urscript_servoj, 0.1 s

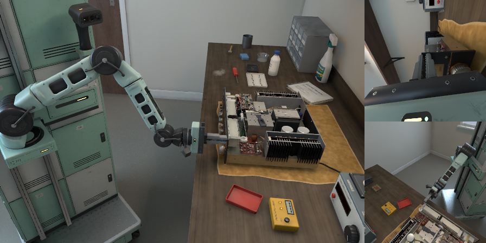R joints -71 58 -27 97 11 -59 -83, 699 458 923, 69 72 0, 12 -12 -99, 5. Torso joints 593. Camera 1265 -207 1603, -63 52 -57, 63 78 2
servoj([-1.2388, 1.0197, -0.4653, 1.6904, 0.1919, -1.0280, -1.4468])
rq_move(243)
set_torso([0.593])

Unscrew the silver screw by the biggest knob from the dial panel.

servoj([-1.3737, 1.0965, -0.6687, 1.6890, 0.2242, -1.0060, -1.8195])
rq_move(254)
